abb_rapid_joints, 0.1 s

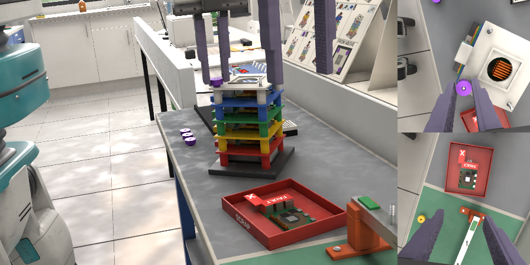R joints 105 29 -101 55 103 -94 90, 601 -265 248, 0 0 -100, 91 42 0, 64. L joints 90 11 -82 80 89 -98 -11, 484 11 194, 0 0 -100, 98 18 0, 25. Torso joints 386. Base. Camera 510 -901 379, -7 95 -30, 99 4 -11
T_ROB_R: MoveAbsJ [104.9,29.2,-100.7,55.2,102.6,-94.5,90.4], vmax, fine, tool0;
T_ROB_R: g_MoveTo 63.8;
T_ROB_L: MoveAbsJ [90.2,11.0,-82.3,79.9,88.8,-97.7,-10.7], vmax, fine, tool0;
T_ROB_L: g_MoveTo 24.9;
Set_torso [385.9];
Set_base [0.0,0.0,0.0];

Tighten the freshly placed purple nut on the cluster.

T_ROB_R: MoveAbsJ [104.7,29.3,-100.8,55.4,102.5,-94.2,90.5], vmax, fine, tool0;
T_ROB_L: MoveAbsJ [90.1,11.0,-82.8,80.0,88.8,-97.3,-40.1], vmax, fine, tool0;
T_ROB_L: g_MoveTo 19.0;
Set_torso [388.3];
